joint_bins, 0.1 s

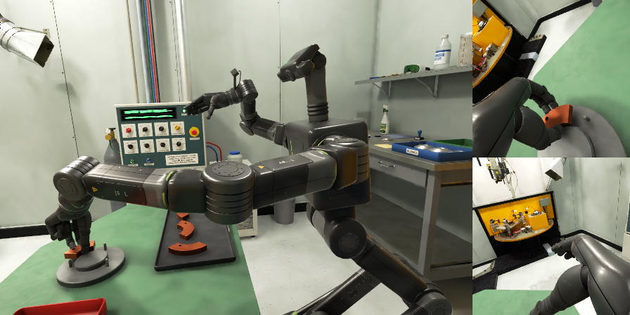R joints 107 64 -50 136 -117 91 -66, 437 -206 339, 62 52 -59, 76 -60 27, 96, tips 15 -12 123, 21 106 124, 4 106 125, -13 107 122, -28 104 102. L joints 93 30 -78 46 98 -62 -28, 704 231 40, 1 0 -100, -77 64 -1, 24, tips 15 -27 124, 24 -67 125, 6 -66 125, -10 -43 56, -22 -42 51. Torso joints 225. Base. Camera 339 839 371, -4 -98 -21, -100 5 -4

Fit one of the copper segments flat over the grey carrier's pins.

128 128 128 128 128 128 128 255 128 128 128 128 128 128 128 128 128 128 128 128 128 128 128 128 128 128 128 128 128 128 25 128 133 130 128 125 129 128 125 129 128 128 128 128 128 128 128 128 128 128
